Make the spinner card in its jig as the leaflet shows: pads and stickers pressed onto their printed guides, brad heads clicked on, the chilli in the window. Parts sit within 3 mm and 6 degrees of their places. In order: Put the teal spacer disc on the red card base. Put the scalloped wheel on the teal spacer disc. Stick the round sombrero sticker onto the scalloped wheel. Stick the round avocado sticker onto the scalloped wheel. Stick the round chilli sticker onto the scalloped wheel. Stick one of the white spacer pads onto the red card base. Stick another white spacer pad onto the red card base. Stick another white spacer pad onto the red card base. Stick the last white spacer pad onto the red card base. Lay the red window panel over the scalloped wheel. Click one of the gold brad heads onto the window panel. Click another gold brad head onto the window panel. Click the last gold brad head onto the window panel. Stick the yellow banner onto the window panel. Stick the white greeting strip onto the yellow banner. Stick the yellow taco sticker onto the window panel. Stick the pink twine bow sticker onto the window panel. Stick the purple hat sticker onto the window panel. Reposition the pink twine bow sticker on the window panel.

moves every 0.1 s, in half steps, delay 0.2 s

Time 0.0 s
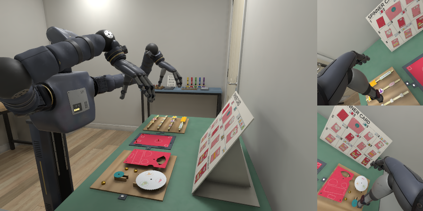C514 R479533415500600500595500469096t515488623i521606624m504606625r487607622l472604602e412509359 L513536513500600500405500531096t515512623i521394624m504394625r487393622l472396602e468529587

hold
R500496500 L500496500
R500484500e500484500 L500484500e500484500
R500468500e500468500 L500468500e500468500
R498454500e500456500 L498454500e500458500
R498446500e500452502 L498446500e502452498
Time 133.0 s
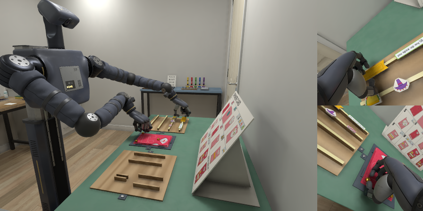C514 R475599492500600500597500476005t518532606i518561608m507544568r490542559l478540553e430560420 L536595547502600499403502525019t517476606i517429607m506457574r490459566l478461560e446535598

Ri500495500
Ri500495500
Rt500502500
Rt500504500
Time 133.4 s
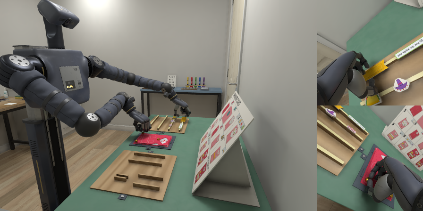C514 R475599492500600500597500476000t518537607i519554608m507544574r490540566l479539560e430560420 L536595547502600499403502525019t517476606i517429607m506457574r490459566l478461560e446535598

Rt500504500
Rt500505500
R500502500t501502498i501497498m500500499r500500499l500501499
R500506500m500500497r500500497l501501498
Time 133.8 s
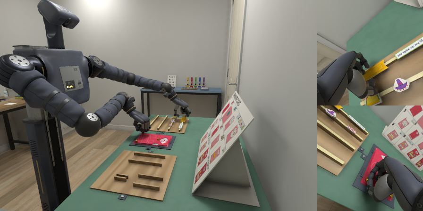C514 R475599492500600500597500476000t517539607i519552608m507544574r490540566l479539560e430560420 L536595547502600499403502525019t517476606i517429607m506457574r490459566l478461560e446535598

R498508500l501500497
R498506498t500502499m500500497r500500497l500500497
Rt500505498i500495498m500500498
Rt501511494i502490494m500500497r500501498l500501498
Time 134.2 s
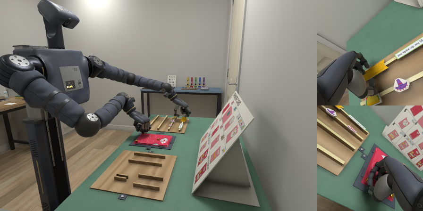C514 R476600492500600500597500476000t518540606i520551607m507544571r490540564l479539558e430560420 L536595547502600499403502525019t517476606i517429607m506457574r490459566l478461560e446535598

Rt502515491i503486491m500500497r500500497l501501498
R500506500m500500497l501501498
R500514500m500500497r500500497l500501498
R498522498m500500497r500501497l500500498
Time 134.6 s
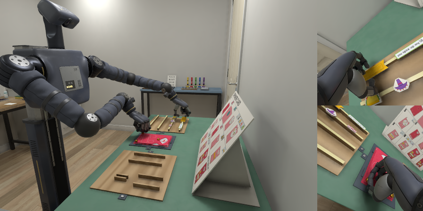C514 R475600492500600500597500476000t518540606i519550607m507544568r490541560l479540555e430560420 L536595547502600499403502525019t517476606i517429607m506457574r490459566l478461560e446535598

R498534498m500500497l500500498
R498544498m500501498l500501498
R498546498m500501498r499501499
R498550498i503487493r499501499
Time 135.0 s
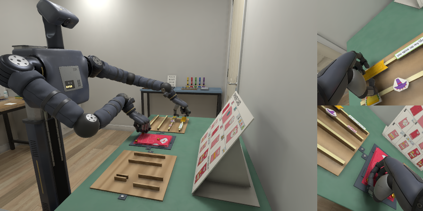C514 R476601492501600501597499476000t518540605i520550606m507544564r490541558l479541552e429561420 L536595547502600499403502525019t517476606i517429607m506457574r490459566l478461560e446535598

hold
R498546498t502515494r500501499
R498532498
R498516498e502498500
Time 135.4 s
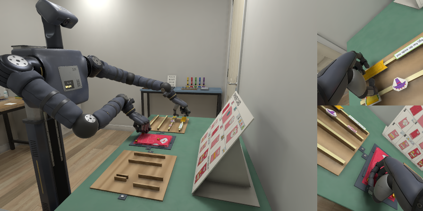C514 R476601492502600501597498476000t518540603i520551604m507545563r490542556l478542551e429561420 L535595547502600499403502525019t517476606i517429607m506457574r490459566l478461560e446535598

R498508498
R498502498
R498502498
R498502498
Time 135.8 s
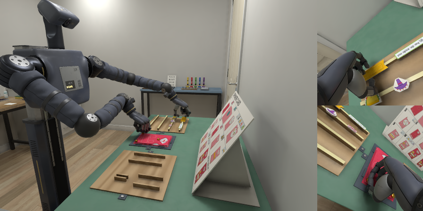C514 R476600492500600500597500476000t518540605i519551606m507545563r490543556l478542551e430561420 L536596547502600499403502524019t517476606i517429607m506457574r490459566l478461560e446535598

hold
hold
R498494498
R498482496
R499462490t502515491e523468486
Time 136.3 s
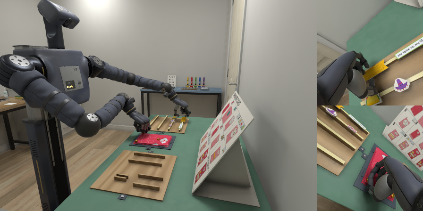C514 R475600492500600500597500476000t517541606i519550607m507545563r490543556l478542551e430560420 L536595547502600499403502524019t517476606i517429607m506457574r490459566l478461560e446535598

R500450476t503514492e533448469
R497452446t502504505i500497505m500500502r500499502l500499501e519456442
R492464416t499477519i496528520m499499507r500499504l500499503e497476418
R490474392t497452517i495550517m499500507r500498508l501498507e479486399
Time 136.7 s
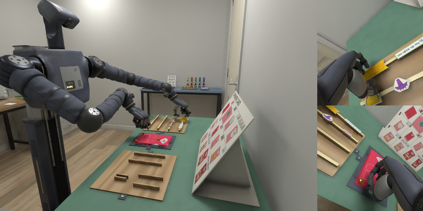C514 R475593489500600500597500476000t517541606i519550607m507545562r490543556l478542551e434554417 L536595547502600499403502525019t517476606i517429607m506457574r490459566l478461560e446535598

R489482382t497454510i497551507m500499509l501499504e466488391
R489486380t499469499m500500506l500499502e454484390
R489486380t500486497r500500502l500500502e446480392
R489486380r500500502e438476395
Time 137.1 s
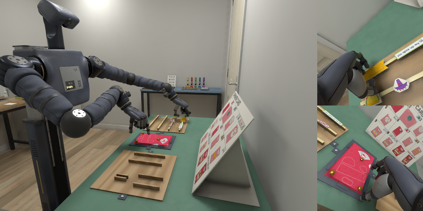C514 R473587465500600500597500476060t515497625i515600625m506544572r490540564l479540557e430550396 L536595547502600499403502525019t517476606i517429607m506457574r490459566l478461560e446535598

R489486380e431472400
R491484378l500500501e423466405
R491486380e418464413
R490486386e415464425
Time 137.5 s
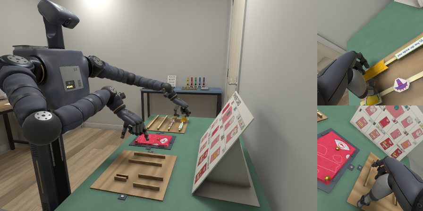C514 R471583440500600500597500476072t515488623i515605624m506544574r490540566l478540558e417545374 L536595547502600499403502525019t517476606i517429607m506457574r490459566l478461560e446535598

R491488396l501499501e418464437
R492490412
R494492432
R496494452
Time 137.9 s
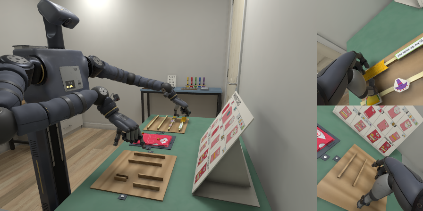C514 R469581416500600500597500476072t515488623i515605624m506544574r490540566l479539559e399537357 L536595547502600499403502525019t517476606i517429607m506457574r490459566l478461560e446535598

R497496470
R499498486
hold
hold
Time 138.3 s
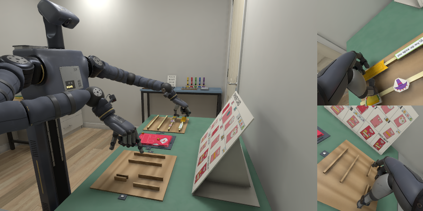C514 R468579407500600500597500476072t515488623i515605624m506544574r490540566l479539560e390534352 L536595547502600499403502525019t517476606i517429607m506457574r490459566l478461560e446535598

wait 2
L504506500
R500500500 L510512499
L514514497
L512514497
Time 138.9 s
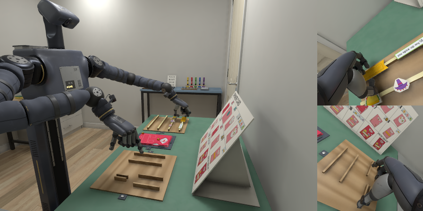C514 R468579407500600500597500476072t515488623i515605624m506544574r490540566l479539560e390533352 L536596547502600499403502524019t517476606i517429607m506457574r490459566l478461560e446535598

L508512497
L504510500t500496500i500504500
L502508500t500498500i500502500r500500499
L500506500t500496499i500504499m500500497r500500497l501500498
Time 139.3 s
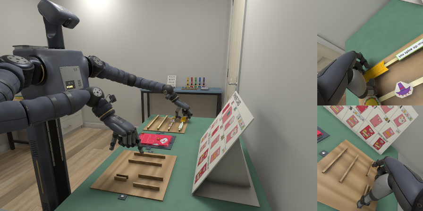C514 R468579407500600500597500476072t515488623i515605624m506544574r490540566l479539560e390533352 L539599547502600499403502525019t517476606i517429607m506457574r490459566l478461560e447538596

L500504500t500501500i500501500m499500500r500501500l501500500
Lt500498499i500502499m500500499r500500499l500500499
Lt500497499i500503499m500500497r500500497l500500497
Lt500497499i500502499r500500497l500500497
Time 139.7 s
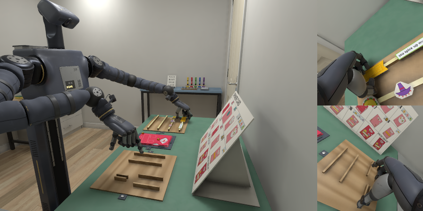C514 R468579407500600500597500476072t515488623i515605624m506544574r490540566l479539560e390533352 L539600547502600499403502525015t517475606i517433607m506457572r490460565l479461559e447538595

Lt500496499i500504499m500500497r500500497
Li500503499m500500497r500500497l501499498
Lm500500497l501499498
Lm500500497r500499498l500499498
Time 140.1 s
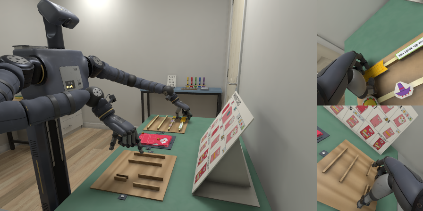C514 R468579407500600500597500476072t515488623i515605624m506544574r490540566l479539560e390533352 L539600547502600499403502525014t517474606i517433607m506457570r490460562l479461556e447538595

Lm500499498l500499498
L500498500r500499499
L500496500
L500488500
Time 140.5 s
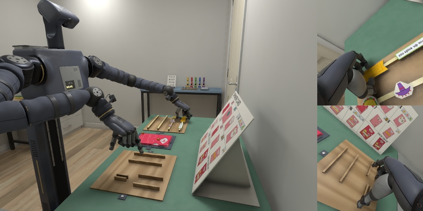C514 R468579407500600500597500476072t515488623i515605624m506544574r490540566l479539560e390533352 L539600547502600499403502525014t517474606i517433607m506456566r490459559l479459553e447538595

L498476496t501496499i501505499m500500499r500499498l500500499
L489464485
L473460468500498500500t500496499m500500498l500499499
L453472446
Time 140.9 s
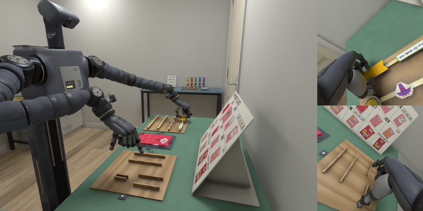C514 R468579407500600500597500476072t515488623i515605624m506544574r490540566l479539560e390533352 L539597546502600499403502524014t517473606i517433607m506456566r490459559l479459553e447537596

L435486426502496500500t499497499i500504499
L424496411502496502500t500498499i500503499m500500501r500500501l500501501
L421500405500496502500m500500503r500500502l501501502
L419502405500494502500t500499499i500502498m500501504r500501503e514530475
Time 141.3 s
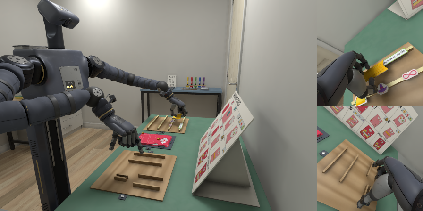C514 R468579407500600500597500476072t515488623i515605624m506544574r490540566l479539560e390533352 L528591533502600500403502522014t517474607i517433608m506456564r490458557l478458552e446537597

L419500405500494502500i500502499m500501504r500501503l501501503e519536466
L421498403500496502500m500500503r500501503e522544456
L419500403500496502500i501503499m500500502l500501502e523552444
L419502405500496502500t500498499e522556434
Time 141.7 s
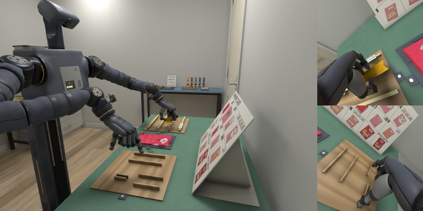C514 R468579407500600500597500476072t515488623i515605624m506544574r490540566l479539560e390533352 L510591513501600500402501518014t517474607i517433608m506457568r490459561l479460555e449543592

L419502405500496502500i501504498m500500499r500500499l500500499e521558424
L423506409500496502500e519556416
L430512416500496500500e515552416
L442522433500496500500t500497499m500500499r499499499e504544431
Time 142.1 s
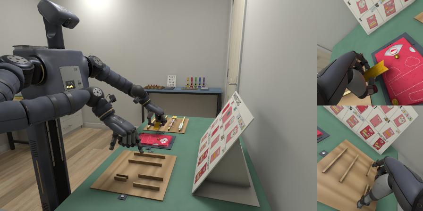C514 R468579407500600500597500476072t515488623i515605624m506544574r490540566l479539560e390533352 L493591493500600500401500515014t517474607i518433608m506456569r490459561l479460555e453555578

L455528450m500500498r499499498l500499499e497534448
L471528468500498502500
L484522481l500499499
L493512491m500500499r500499499
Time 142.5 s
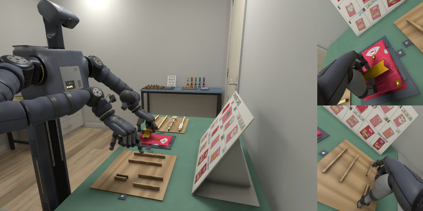C514 R468579407500600500597500476072t515488623i515605624m506544574r490540566l479539560e390533352 L482596479500600500401500513014t517474607i518433607m506456567r490458560l478459554e455564563

hold
hold
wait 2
L500504502500500496500
L500508502499502494500
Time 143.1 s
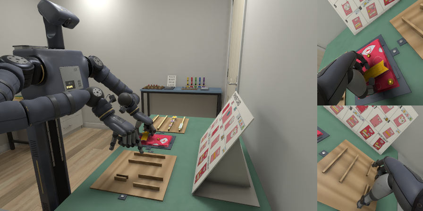C514 R468579407500600500597500476072t515488623i515605624m506544574r490540566l479539560e390533352 L480599478500600500401500512014t517474607i518433607m506456566r490458559l478459553e454566560

L500510502
L500510502
L500510500
L500508500
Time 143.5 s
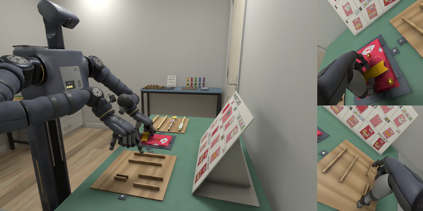C514 R468579407500600500597500476072t515488623i515605624m506544574r490540566l479539560e390533352 L480600478502600500401502513014t517474607i518433607m506456566r490458559l478459553e453567561

L498506500
L498506500
L500506500
L500506500t500498499i500503499
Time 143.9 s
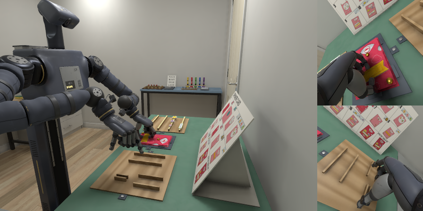C514 R468579407500600500597500476072t515488623i515605624m506544574r490540566l479539560e390533352 L480602478502600500401502513014t517474607i518433607m506456566r490458559l478459553e453567562

L500506500t500499500i500501500
Lt500501500i500499500
Lt500503501i500498500
hold
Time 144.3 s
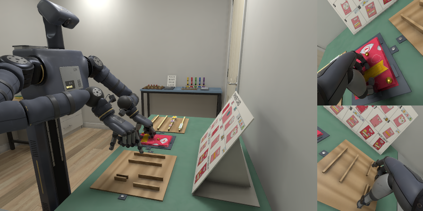C514 R468579407500600500597500476072t515488623i515605624m506544574r490540566l479539560e390533352 L480602478502600500401502513014t517474606i517433607m506456566r490458559l478459553e452567562

L500506500
Li500498500
Lt500503501
hold
Lt500503502
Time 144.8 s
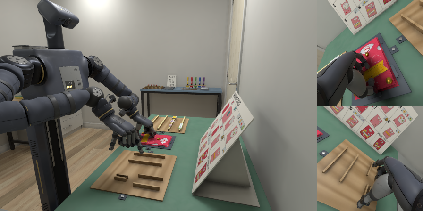C514 R468579407500600500597500476072t515488623i515605624m506544574r490540566l479539560e390533352 L480602478502600500401502513016t517475606i518431607m506456566r490458559l478459553e452567562

Lt500503502
L498504500t501504502i500499501
L498496500500500502500t501504503
L498490500500500504500t501499502i500503501m500500509r500502507l501502506
L500488500500500504500t500496500i500505500
L502492500t500494499i500505500m500500507
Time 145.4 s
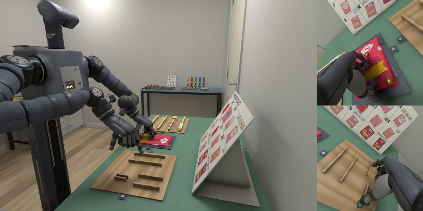C514 R468579407500600500597500476072t515488623i515605624m506544574r490540566l479539560e390534352 L480601478501600500401501513020t517478607i518430608m506456566r490458559l478459554e453567561

Lt500495499i500505500
L500500500t500497499i500504500r500500501
L500502500
L500506500t500498500
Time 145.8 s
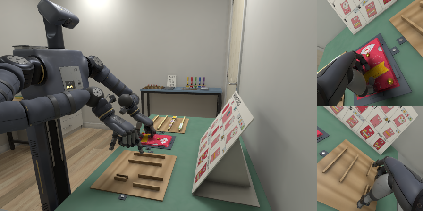C514 R468579407500600500597500476072t515488623i515605624m506544574r490540566l479539560e390533352 L480600478500600500401500513012t517472607i518435608m506456574r490460566l479461559e453567561

L500512500t500498500
L498516500t500500499i500503499m500500499r500500499
L498512502t501498498i501505498m500500497r500500497l500500498
L498512502l501500497
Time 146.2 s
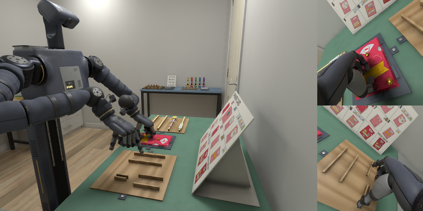C514 R468579407500600500597500476072t515488623i515605624m506544574r490540566l479539560e390533352 L481601478500600500401500513007t517469606i518438607m506457574r490460566l479461559e453567561

Li500503500m500500497r500500497
Lt500498501m500500497r500500497l501499497
L496506500t500499501i500500501m500500497
L496498500t500500501m500500497r500500497l500500498
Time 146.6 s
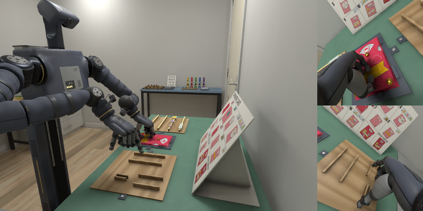C514 R468579407500600500597500476072t515488623i515605624m506544574r490540566l479539560e390533352 L481602478500600499401501513003t518467604i519442605m506457571r490460563l479461557e452567561

L498490500i500499502m500500497r500499498l500499498
L500480500t500501501i500498501m500500499l500500499
L502472502t500504501i499494501m500500506r500500503l500501502
L511464509l500501503e517480507
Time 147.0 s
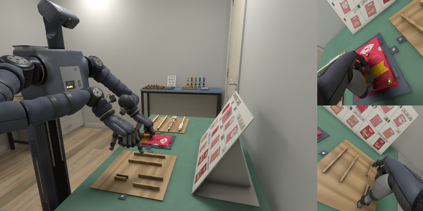C514 R468579407500600500597500476072t515488623i515605624m506544574r490540566l479539560e390534352 L480601478500600500401500513003t518467605i519441607m507456567r490459560l479460554e453567561

L526458522500502500500t499503501i499496501m500500506
L552466541500504498500r500500502l500500502
L572482560500504498500r500500502
L587494570500506498500r500500502l500500502
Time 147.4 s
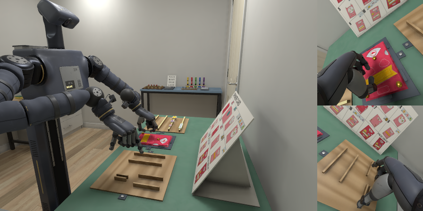C514 R468579407500600500597500476072t515488623i515605624m506544574r490540566l479539560e390533352 L484593481500600500401500514009t518470606i518435608m507457573r490460563l478461557e456563563

L593498574500506498500r500500502
L595498578500506498500r500500502l501500502
L593500578500506498500
L589502574500506498500e494458543
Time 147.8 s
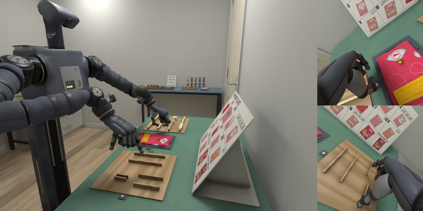C514 R468579407500600500597500476072t515488623i515605624m506544574r490540566l479539560e390533352 L503591496501600500402501518010t517471607i518435608m507457574r490460565l478461559e455555576

L582506567498506498500
L567510554498504498500
L552516541500504498500
L535516529
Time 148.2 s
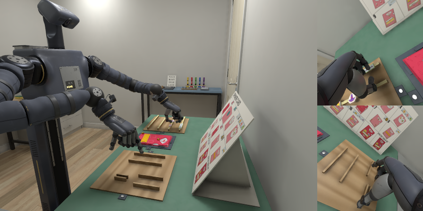C514 R468579407500600500597500476072t515488623i515605624m506544574r490540566l479539560e390533352 L522592511502600499403502523010t517471607i518435608m507457574r490460566l479461560e453546585

L520512518
L509508507
L502502502
hold
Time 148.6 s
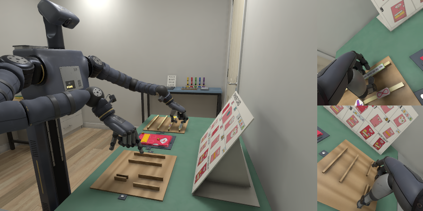C514 R468579407500600500597500476072t515488623i515605624m506544574r490540566l479539560e390533352 L528595516502600499403503524010t517471607i518435608m507457574r490460566l479461560e453545586

hold
L504506498
L508512497500502500500
L512516497
L512516499
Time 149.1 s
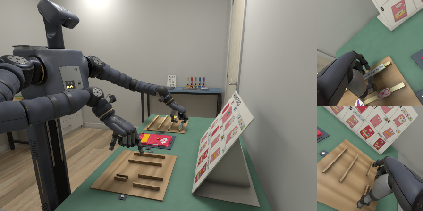C514 R468579407500600500597500476072t515488623i515605624m506544574r490540566l479539560e390533352 L529596516503600499403503524010t517471607i518435608m507457574r490460566l479461560e453546586

L508514499
L502510500t500496500i500504500
L500506500t500498499i500502499r500500499l500500499
L500504500t500497500i500503500r499500500l500501500
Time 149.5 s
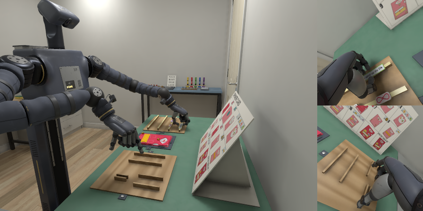C514 R468579407500600500597500476072t515488623i515605624m506544574r490540566l479539560e390533352 L531599516503600499403503525010t517471607i518435608m507457574r490460566l479461560e454547584

Lt500500499i500501499r500500499l500500499
L500502500t501497499i501504499m500500498r500500498l500500498
Lt501497498i501504498m500500497r500500497l501500497
Lt501496499m500500497r500500497l501499497
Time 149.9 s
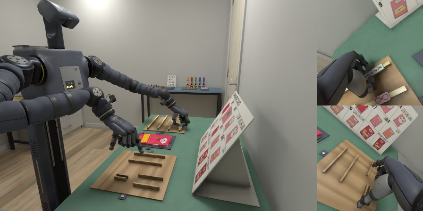C514 R468579407500600500597500476072t515488623i515605624m506544574r490540566l479539560e390533352 L531600516503600499403503525006t517468606i518438607m507457574r490460566l479461559e454547584

Li500504499m500500497r500500497
Lm500500497r500500497l501500498
Lm500500497r500500497l500500498
Lt501496498i501504498m500500497l500500498
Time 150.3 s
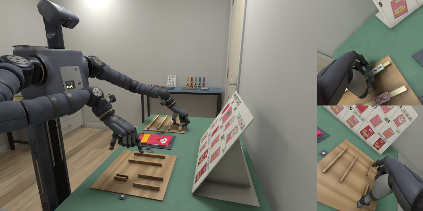C514 R468579407500600500597500476072t515488623i515605624m506544574r490540566l479539560e390533352 L531600516503600499403503525005t517468606i518439607m507457571r490460562l479460556e454547584

Lm500500497r500499497l500500498
L500500500
L500496500m500500497r500499498l500499498
L500488500
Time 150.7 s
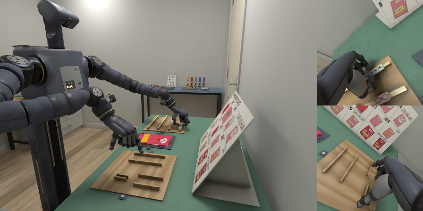C514 R468579407500600500597500476072t515488623i515605624m506544574r490540566l479539560e390533352 L531600516503600499403503525005t518468606i518439608m507457566r490460559l479460553e454547584

L498478498t500496498m500499498r500499498
L485466489
L470460477m500499499r499499499l500499499
L446468459500496500500
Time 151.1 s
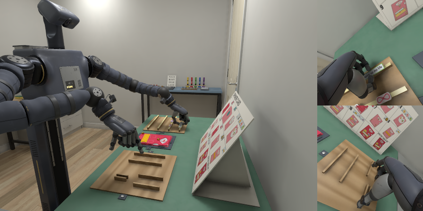C514 R468579407500600500597500476072t515488623i515605624m506544574r490540566l479539560e390533352 L530597516503600499403503525005t518468606i518439608m507456564r490459557l478459552e454547585

L423484443500494502500
L408496432500494502500e504522480
L401500429500494502500e507528469
L401500427500494502500e508536457
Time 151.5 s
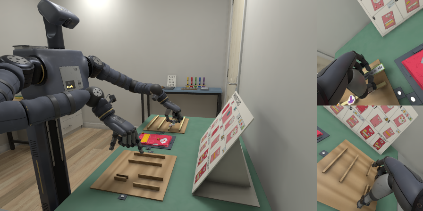C514 R468579407500600500597500476072t515488623i515605624m506544574r490540566l479539560e390533352 L517591506502600499402502522006t518468606i518439608m507455563r490458556l478458551e454547584

L401502427502494504500
L405506430502494504500
L414510437500494502500
L429520450500494502500
